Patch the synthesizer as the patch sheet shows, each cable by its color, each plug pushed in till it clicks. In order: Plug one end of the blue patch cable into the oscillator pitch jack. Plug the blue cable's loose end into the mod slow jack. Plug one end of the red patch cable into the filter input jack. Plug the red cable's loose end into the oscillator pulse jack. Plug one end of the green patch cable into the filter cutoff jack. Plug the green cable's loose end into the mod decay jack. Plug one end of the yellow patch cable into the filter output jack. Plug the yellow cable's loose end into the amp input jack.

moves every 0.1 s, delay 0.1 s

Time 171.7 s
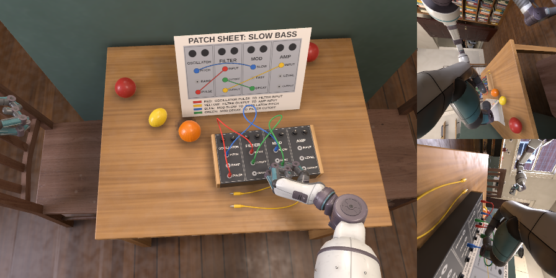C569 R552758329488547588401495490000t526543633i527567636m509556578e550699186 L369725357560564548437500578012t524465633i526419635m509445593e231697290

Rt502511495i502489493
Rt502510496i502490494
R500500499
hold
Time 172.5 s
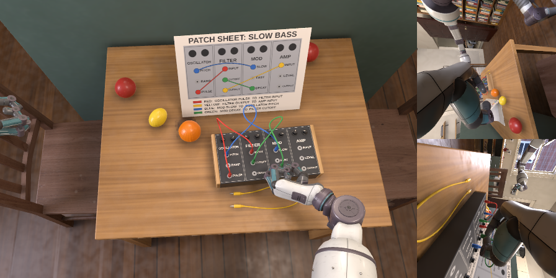C569 R552761329489547588401495490000t526543633i527567636m509556578e550703186 L370725357560564548437500578012t524465633i526419635m509445593e231697290

R500502500502500500500
R500505499504500500500e497516497
R501507499505500500500e494524493
R501507499506500500500e494525495
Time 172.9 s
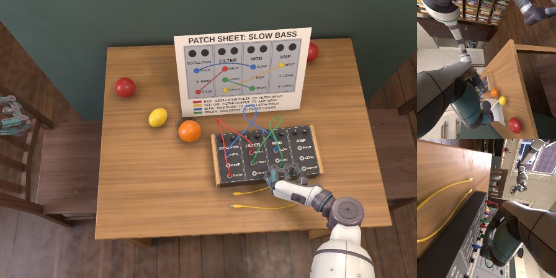C569 R552762329489544589401495490000t526543633i527567636m509556578e549706185 L369725357560564548437500578012t524465633i526419635m509445593e231697290

R500505499505500499500e494522495
R500503500504500499500e495518497
R500502500502500500500e497510499
Re499504500
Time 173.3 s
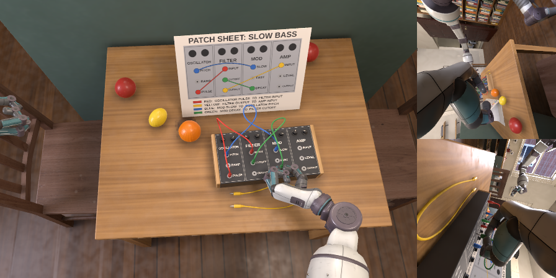C569 R552764329489538592401497489000t526543633i527567636m509556578e547715183 L369725357560564548437500578012t524465633i526419635m509445593e231697290

hold
hold
hold
Re499504500
R500501500e497509499
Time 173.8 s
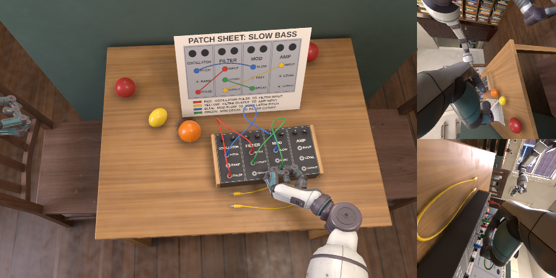C569 R552764329489537592401496489000t526543633i527567636m509556578e546716183 L369725357560564548437500578012t524465633i526419635m509445593e231698290

R500503500e496512500
R500505500e496512500
R500505499e497510500
R500505498499500500500e496511499
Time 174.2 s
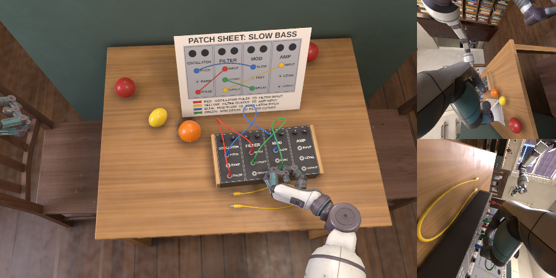C569 R552765329489537592401496489000t525543633i527567636m509556578e545720182 L369725357560564548437500578012t524465633i526419635m509445593e231697290

R500506498498500501500e496511500
R501507498497500501500t503512494i503488492e497509502
R501510499497500501500t503514493i503486490e497509503
R502510500497500501500t503516492i503484489e497510504
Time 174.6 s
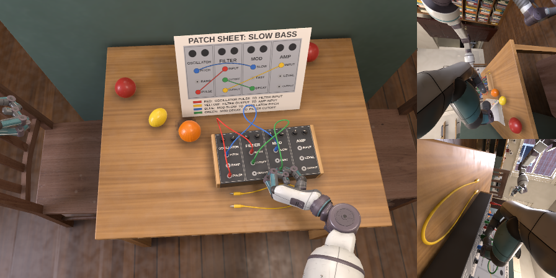C569 R552767328488540591401495489000t525543633i528567636m509556578e544724183 L369725357560564548437500578012t524465633i526419635m509445593e231697290

R502512499t504518491i503481487e496512503
R502513499t505520489i504479485e495514502
R501513500t506521488e494515502
R501510500e495513502
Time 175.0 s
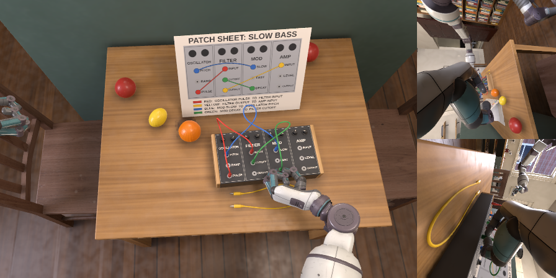C569 R552769328488541590401495489000t523544633i527567636m509556578e542729184 L369725357560564548437500578012t524465633i526419635m509445593e231697290

Rt504521488e497509502
hold
hold
hold
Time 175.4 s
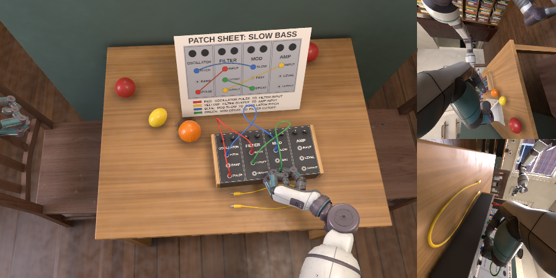C569 R552769328488541590401495489000t523544633i527567636m509556578e541731184 L369725356560564548437500578012t524465633i526419635m509445593e231698290

R501506500e498506501
R500503500e496509501
R500500500e496509501
R499498500e497507501
